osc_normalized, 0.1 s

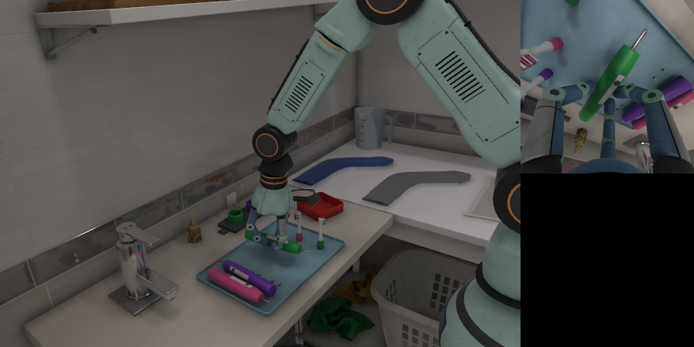R 453 80 54, 9 1 -100, -9 100 0, 23, tips 0 -27 146, 12 11 142, -12 11 143. Base. Camera -75 696 573, 61 -69 -39, -76 -65 -6

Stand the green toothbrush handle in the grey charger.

[-0.002, -0.001, 0.040, 0.000, 0.000, 0.000, 0.88, 0.000, 0.000, 0.000, 0.000, 0.000, 0.000, 0.000, 0.000, 0.000, 0.000, 0.000, 0.000]
